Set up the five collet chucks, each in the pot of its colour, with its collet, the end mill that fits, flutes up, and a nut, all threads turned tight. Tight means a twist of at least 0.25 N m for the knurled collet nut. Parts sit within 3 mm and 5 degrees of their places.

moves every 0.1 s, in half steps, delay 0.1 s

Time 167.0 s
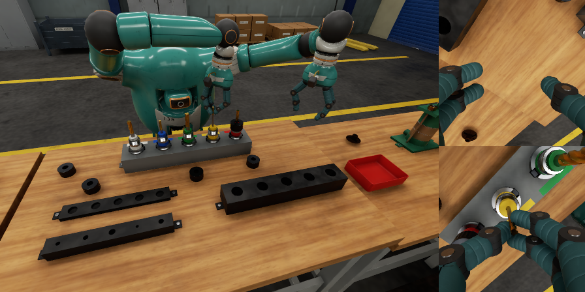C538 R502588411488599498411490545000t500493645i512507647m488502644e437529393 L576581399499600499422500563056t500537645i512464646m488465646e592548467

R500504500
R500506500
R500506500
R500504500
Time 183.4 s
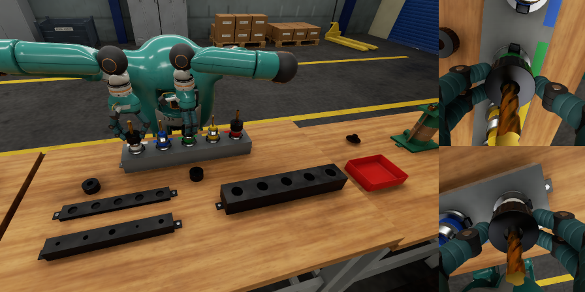C538 R437602391501600501400501509038t500472645i512527646m488528646e361544390 L479604404499600500470499595038t500527645i512473646m488473646e553554414

R499502497502604501500 L500500500500604500500e500518496
R499502497500604500500 L500500500500604500500
R498502499499604502500e500486506 L500500500502604501500
R498502499499604502500 L501500498502602501500
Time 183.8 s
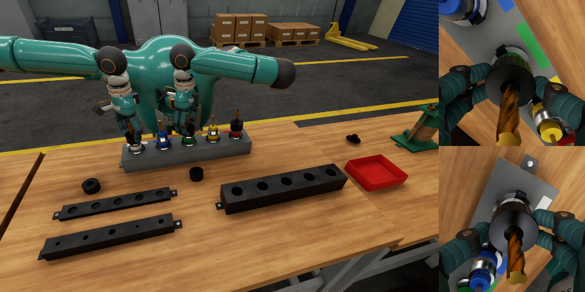C538 R436603391501600501437500578038t500473645i512527646m488528646e361541391 L479604404499600500547500588038t500527645i512473646m488473646e552558413

R498502499500604500500 L501498498502602501500e499514497
R496502499500606500500 L500500500500596500500
R498502499500604500500 L500500500500560500500
R498502499499604502500e502488505
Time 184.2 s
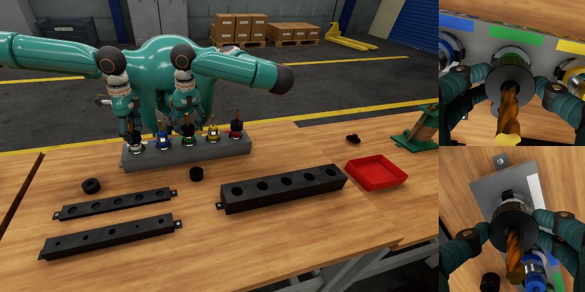C538 R436603391501600501511499599038t500473645i512527646m488528646e361539392 L479604404499600500595501532038t500527645i512473646m488473646e552562413

R498502499501604503500
R498502499502606501500
R498502499500604500500e499488508
R498502499499598502500
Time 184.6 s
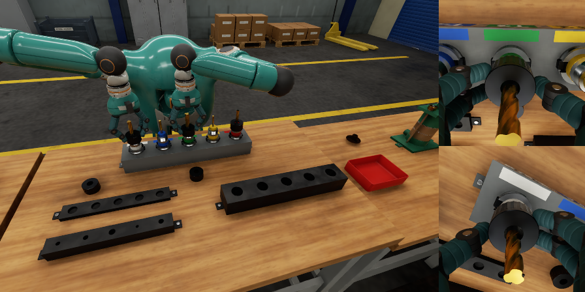C538 R436603391501600501579499562038t500473645i512527646m488528646e361537393 L479604404498600501597501523038t500527645i512473646m488473646e552563412

R498502499499560502500
hold
R498502499500504500500 Lt500472489i500524492m500524492
hold
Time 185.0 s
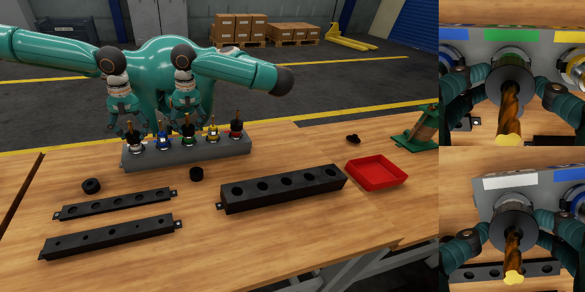C538 R436603391501600501598499520038t500473645i512527646m488528646e361535394 L479604404498600501597501523038t500527645i512473646m488473646e552563412

hold
R498502499500496500500t500522493i500482494m500481494 Lt500479493i500518495m500518495
R498502499500494500500t500508499i500494499m500493499 L500500500500498500500t500493499i500506499m500506499
Rt500499500i500501500m500501500 Lt500501500i500499500m500499500
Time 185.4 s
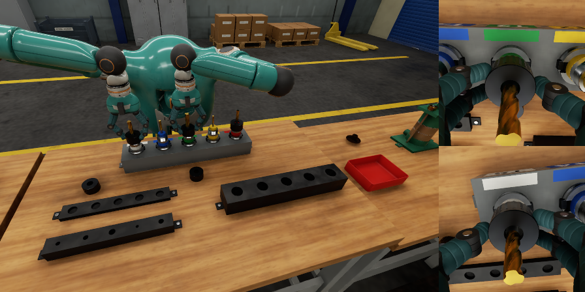C538 R436603391501600501598499519038t500473645i512527646m488528646e361535394 L479604404498600501597501523038t500528645i512473646m488473646e552563412

R498502499500490500500t500498500i500502500m500502500 L500500500501492498500t500502500i500498500m500498500
R499502497500456500500t500497500i500502500m500503500 L500500500501458498500t500503500i500497500m500497500
R499502497500418500500t500496500i500503500m500503500 L498500499500420500500t500503500i500496500m500496500
R501500498500398500500t500495500i500505500m500505500e502506494 L498500499500402500500t500505500i500494500m500495500e504478506
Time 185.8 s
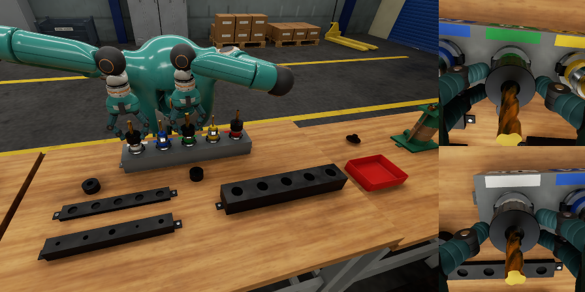C538 R436603391501600501594499534044t500470645i512531646m488531647e361536394 L479604404499600501593501537044t500531645i512470647m488470647e552562412

R503500499500394500500t500495500i500505500 L498500499500398500500
R503500499500394500500i500503500m500502500 L498500499500396500500i500497500
R501502498501394498500i500501500 L498502499500396500500i500499500m500499500
R500500500499392497500e499508497 L500500500501396498500e503476503
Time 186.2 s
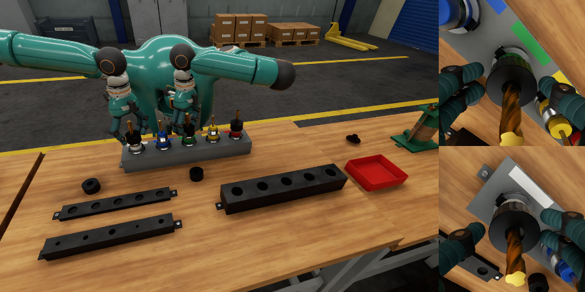C538 R436603391500600501542499591053t500465645i512535646m488535647e361538392 L479604404499600501541500591053t500535645i512465647m488465647e552558413

R502500501499392497500 L498498499500396500500
R502498501500392500500 L498498499500396500500
R502500501500394500500e502508494 L498500499500396500500
R502500501501392498500 L501500498500396500500
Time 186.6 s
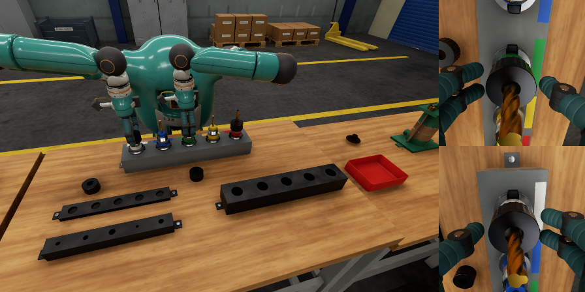C538 R436603391501600501463499593054t500464645i512535646m488535647e361541391 L478603404499600501465499594053t500536645i512465647m488465647e552554414

R502500501501392498500 L501500498500396500500e501472509
R502500501498394499500 L501500498500396500500
R501500503498394499500e500508496 L501500498500396500500
R499500502500394500500 L500500500501396498500
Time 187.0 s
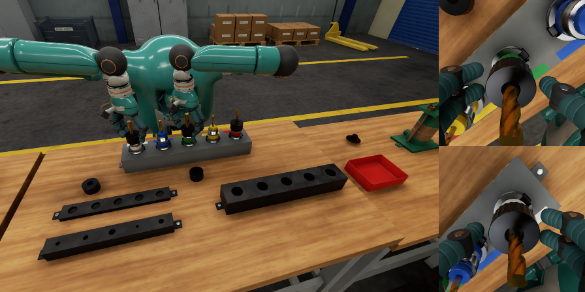C538 R437603391501600501407500537054t500464645i512535646m488535647e362543390 L478604404499600501408499540053t500536645i512465647m488465647e553548416

R499500502501392498500 L500500500501396498500
R499500502501392498500e499510497 L501500498500398500500
R499500502500394500500 L503498499500396500500
R499498502500394500500 L502500501500396500500e500474511
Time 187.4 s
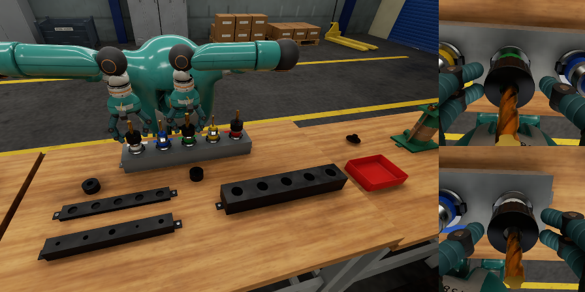C538 R436603391501600501409501458054t500464645i512535646m488535647e361545389 L478604403499600501407499464053t500536645i512465647m488465647e553544417

R500500500501394498500 L500500500500396500500
R498502499501392498500 L502500501501396498500
R497502501498394499500e499508497 L502500501501398498500e498472512
R500498500499394497500 L502500501500396500500
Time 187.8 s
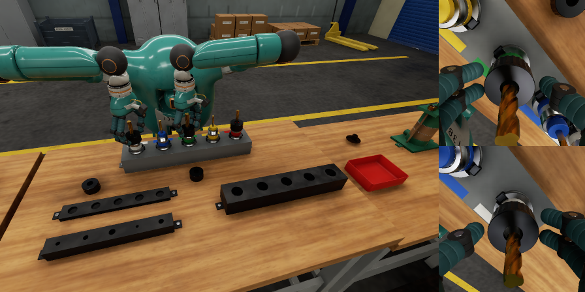C538 R436603392500600502468502405054t500464645i512535646m488535647e361548388 L479604404499600501461501408053t500536645i512465647m488465647e552539420

R500498500501394498500 L502500501500396500500
R498500499500392500500e501510496 L502500501501396498500
R498500499500392500500 L500498500501396498500
R498500499500394500500 L499500502500398500500
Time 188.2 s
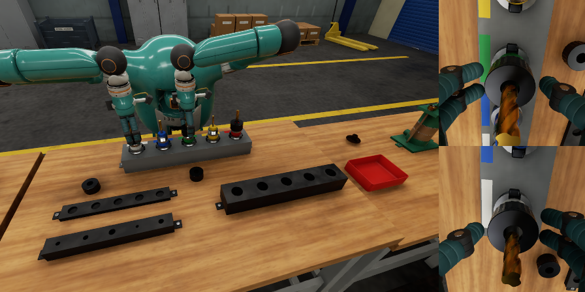C538 R436603392501600501547501412054t500464645i512535646m488535647e361550387 L479604404499600501538501407053t500536645i512465647m488465647e551533422

R498502499500402500500 L499502504500398500500e491472514
R500500500500440500500 L499498502501396498500
R500500500500478500500 L499498502501404498500
L500500500500442500500
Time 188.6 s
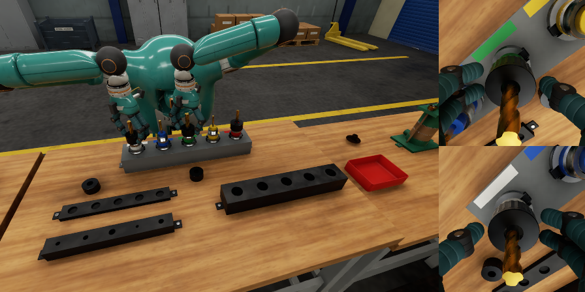C538 R436603392500600501592500460054t500464645i512535646m488535647e362553386 L479604404499600501592501462053t500536645i512465647m488465647e549527425

L500502500500480500500
L500500500
hold
Rt500504500i500496500m500496500 Lt500496500i500504500m500504500
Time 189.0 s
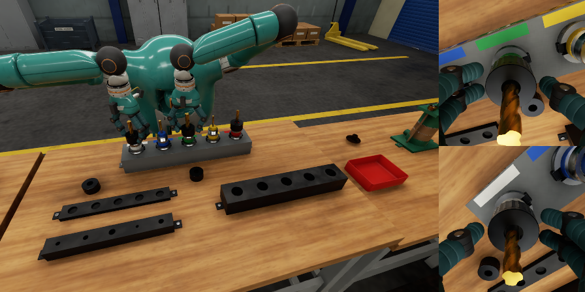C538 R436603392500600501592500462054t500464645i512535646m488535647e362553386 L479603404499600501599501487053t500536645i512465647m488465647e548525426

R500500500500504500500t500505500i500495500m500495500 L500500500500502500500t500495500i500505500m500505500
Rt500505500i500495500m500495500e499492504 L500500500500504500500t500495500i500505500m500505500
Rt500505500i500495500m500495500 Lt500495500i500505500m500505500
R500500500500502500500t500505500i500495500m500495500 Lt500495500i500505500m500505500
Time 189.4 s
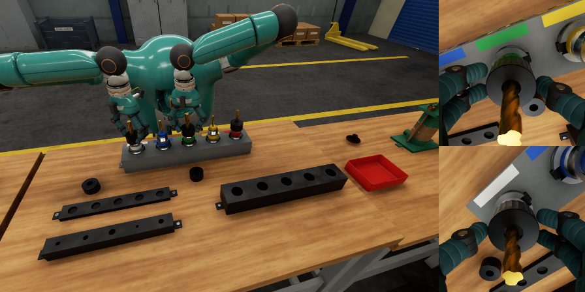C538 R436603391500600501592500460045t500469645i512531647m488530647e362553387 L479603404499600501599501486044t500531645i512470647m488470647e548525426

Rt500505500i500495500m500495500 L500500500t500501500i500505500m500505500
R500500500500508500500t500505499i500496499m500496499 L500500500500508500500t500499500i500501500m500501500
R499500502500542500500t500516495i500487497m500487497 L500500500500542500500t500488497i500508498m500509498
R501500503500580500500t500527489i500479493m500479493 L503500499499578502500t500475492i500516495m500517495
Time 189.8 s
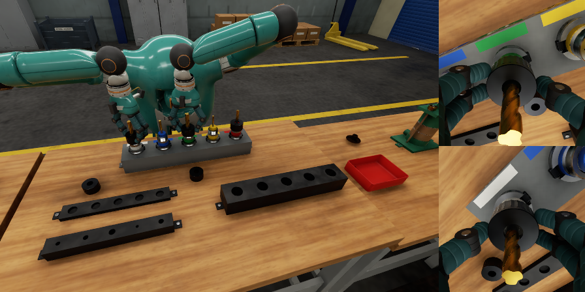C538 R436603391500600501588500453040t500471646i512529647m488528647e362552387 L479603404499600501598501479042t500531646i512472647m488472647e548525426

R502500501500600500500t500529488i500477492m500477492e498486506 L501500498499596502500t500469487i500523492m500523492
R502500501500606500500t500530488i500476492m500476492 L501500498500602500500m500523492e506522490
R502500501500608500500i500477493 L499500497500604500500t500470488i500524492m500525492
R503500499500608500500 L499500497500604500500t500471488
